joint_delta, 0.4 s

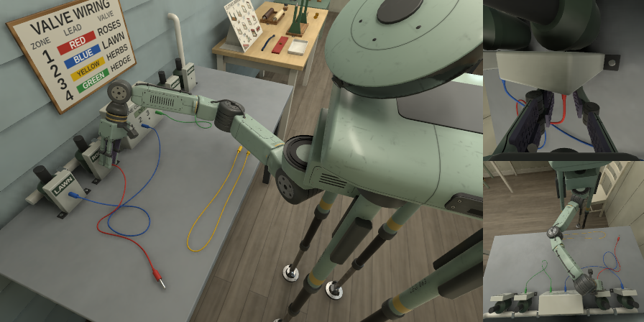R joints 41 87 -70 72 102 -86 34, 870 41 73, 13 49 -86, -2 -87 -50, 28. Torso joints 590. Base. Camera 257 482 726, 20 -66 -72, -95 -32 3

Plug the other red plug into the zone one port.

R548507510609484503544501 B500500500
